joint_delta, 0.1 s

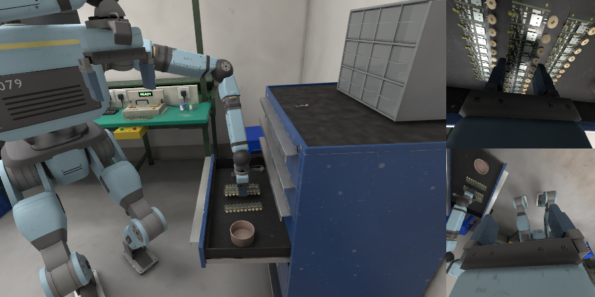R joints 100 5 -84 83 -81 98 -100, 550 88 629, 0 0 -100, 0 -100 0, 94. L joints 60 63 -120 82 78 -33 78, 421 557 42, 0 0 -100, 73 -68 0, 50. Torso joints 261. Camera 1016 -80 719, -66 59 -46, 69 72 -6

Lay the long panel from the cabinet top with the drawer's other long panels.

R500500500500500500500500 L477478505467512517491491
